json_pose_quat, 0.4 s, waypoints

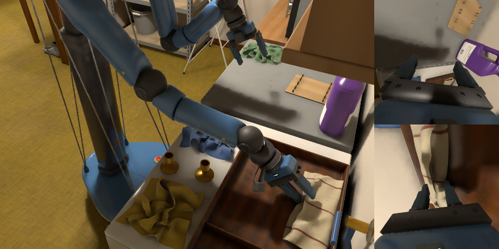R 826 -232 888, 80 0 -60, -60 0 -80, 38. L 513 191 1021, 53 0 -85, 85 9 53, 90. Base. Camera 770 -835 1610, -34 66 -67, 89 46 0
{"right": {"position": [0.826, -0.232, 0.888], "rotation": [0.316, -0.632, 0.633, -0.316], "gripper": 0.038}, "left": {"position": [0.513, 0.191, 1.021], "rotation": [0.203, 0.650, 0.709, 0.184], "gripper": 0.090}, "base": [0.000, 0.000, 0.000]}

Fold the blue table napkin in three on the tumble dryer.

{"right": {"position": [0.774, -0.231, 0.899], "rotation": [0.307, -0.637, 0.636, -0.309]}}
